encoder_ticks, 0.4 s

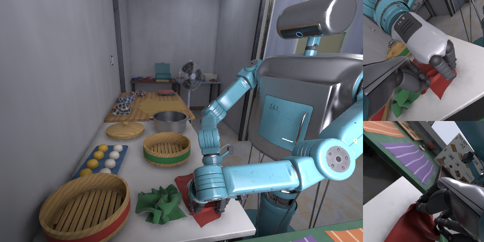R joints 56 4 -65 71 58 -58 -23, 486 96 816, 0 1 -100, 25 97 1, 0, tips 15 37 125, 22 49 125, 4 51 126. L joints 63 4 -36 38 70 -84 -88, 556 71 816, -1 -2 -100, 22 97 -3, 0, tips 14 -41 124, 22 -46 124, 3 -50 126. Torso joints 304. Base. Camera 793 428 1274, -41 -84 -36, -90 42 3
2690,2088,1313,2854,2713,1391,1787,0,15,37,125,22,49,125,4,51,126,2759,2092,1638,2476,2839,1089,1043,0,14,-41,124,22,-46,124,3,-50,126,304,0,0,2048

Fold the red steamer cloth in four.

2676,2076,1312,2818,2714,1423,1757,0,19,69,111,18,29,116,5,40,120,2777,2068,1640,2388,2843,1108,978,0,19,-70,112,18,-30,116,5,-40,120,304,0,0,2048
